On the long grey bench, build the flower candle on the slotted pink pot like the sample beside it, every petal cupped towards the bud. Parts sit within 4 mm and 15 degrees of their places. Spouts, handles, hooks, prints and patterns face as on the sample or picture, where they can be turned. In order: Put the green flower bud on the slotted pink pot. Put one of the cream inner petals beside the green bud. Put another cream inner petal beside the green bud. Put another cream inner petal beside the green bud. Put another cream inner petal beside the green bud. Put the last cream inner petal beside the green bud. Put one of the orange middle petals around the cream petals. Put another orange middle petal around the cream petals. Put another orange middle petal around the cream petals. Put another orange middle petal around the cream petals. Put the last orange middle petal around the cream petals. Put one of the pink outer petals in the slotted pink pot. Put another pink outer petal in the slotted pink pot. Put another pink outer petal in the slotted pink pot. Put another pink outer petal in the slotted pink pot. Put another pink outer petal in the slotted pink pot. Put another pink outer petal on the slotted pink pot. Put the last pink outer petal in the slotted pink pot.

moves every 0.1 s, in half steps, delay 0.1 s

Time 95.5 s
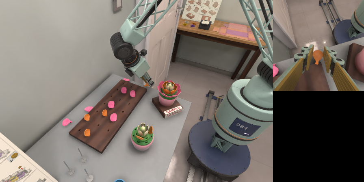C543 R524645428539583540570501428033e570488398

R494516521512448490500
R492522506512458490500
R491526495508474494500
R494524489505488496500
R496514493
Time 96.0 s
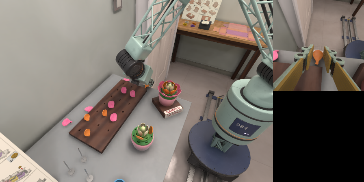C543 R523650430530577556588500453033e568490391

R499506496
hold
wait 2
R499500498
R497502497
R497502497
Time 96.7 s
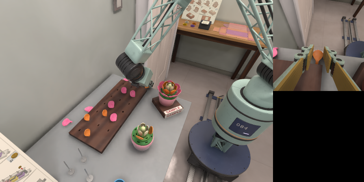C543 R522651429530576557589500454033e567492389

R497500497
R499496498
R497492497
R499490496
R498490494
